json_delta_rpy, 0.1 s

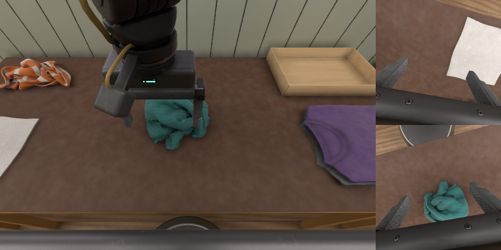R 313 46 261, 0 0 -100, 0 100 0, 110. L 353 461 259, 0 0 -100, 0 100 0, 110. Base. Head 0 54. Camera 123 0 508, 58 0 -81, 0 -100 0

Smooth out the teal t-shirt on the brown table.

{"right": {"position": {"x": 5.5, "y": 0.6, "z": -9.0}, "grip": 0.97}}
